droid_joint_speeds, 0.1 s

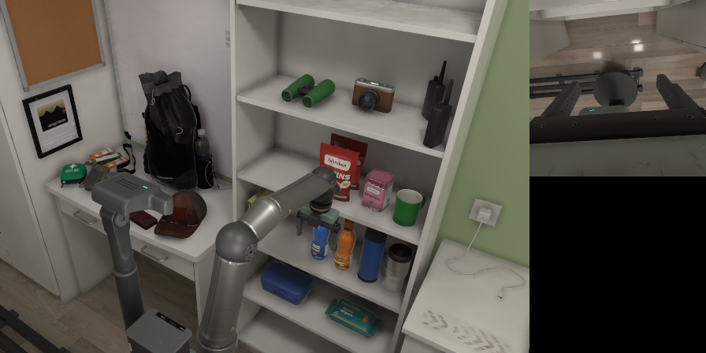R joints 8 8 0 86 0 86 -8, 489 -65 248, 0 0 -100, 0 -100 0, 110. Torso joints 280. Base. Camera -522 -487 1162, 72 44 -54, 54 -84 3

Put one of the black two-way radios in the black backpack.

[0.00, 0.00, 0.00, 0.03, 0.00, -0.03, 0.00, 0.00, 0.082, 0.000, 0.000, 0.00]
